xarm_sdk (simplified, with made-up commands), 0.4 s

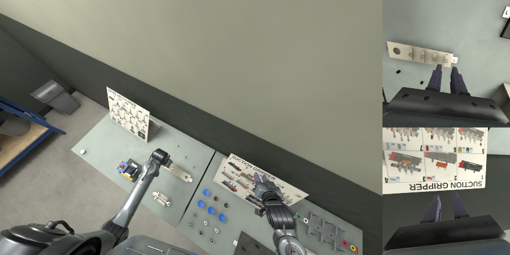R 363 -300 314, 71 0 -71, 0 100 -1, 30. L 331 221 96, 0 0 -100, 26 97 0, 24. Base. Head 15 64. Camera 220 16 992, 42 11 -90, 26 -97 0
right.set_servo_cartesian([363.2, -299.8, 314.1, -179.6, 44.9, -179.5])
right.set_gripper_position(269)
left.set_servo_cartesian([331.3, 221.1, 95.5, -180.0, -0.3, 165.2])
left.set_gripper_position(218)
base.move(0.0, 0.0, 0.0)
head.move(15.0, 64.0)

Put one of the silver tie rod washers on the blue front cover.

right.set_servo_cartesian([363.3, -299.9, 314.2, -179.6, 44.9, -179.5])
left.set_servo_cartesian([331.4, 221.0, 84.0, -180.0, -0.3, 165.2])
base.move(-0.1, -0.2, 0.0)
head.move(15.1, 64.0)
